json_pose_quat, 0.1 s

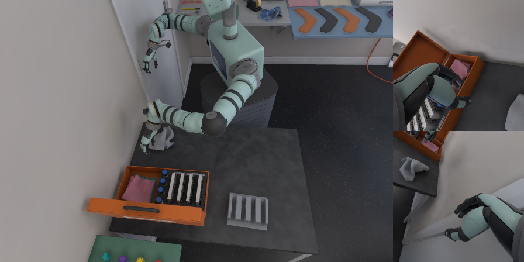R 425 -181 221, 0 0 -100, 88 47 0, 36, tips 13 15 104, 18 64 105, 4 64 105. L 563 255 132, 1 0 -100, -78 -63 -1, 31, tips 13 -17 104, 18 -61 105, 3 -61 106. Base. Camera 487 882 1010, -14 -58 -80, -94 34 -8
{"right": {"position": [0.425, -0.181, 0.221], "rotation": [0.001, 0.517, 0.856, 0.000], "gripper": 0.036, "thumb": [0.013, 0.015, 0.104], "index": [0.018, 0.064, 0.105], "middle": [0.004, 0.064, 0.105]}, "left": {"position": [0.563, 0.255, 0.132], "rotation": [0.003, -0.903, 0.430, -0.005], "gripper": 0.031, "thumb": [0.013, -0.017, 0.104], "index": [0.018, -0.061, 0.105], "middle": [0.003, -0.061, 0.106]}, "base": [0.000, 0.000, 0.000]}

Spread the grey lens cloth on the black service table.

{"right": {"position": [0.425, -0.180, 0.221], "rotation": [0.002, 0.517, 0.856, 0.000], "middle": [0.004, 0.065, 0.105]}, "left": {"position": [0.540, 0.229, 0.121], "rotation": [-0.002, -0.881, 0.473, 0.000]}}
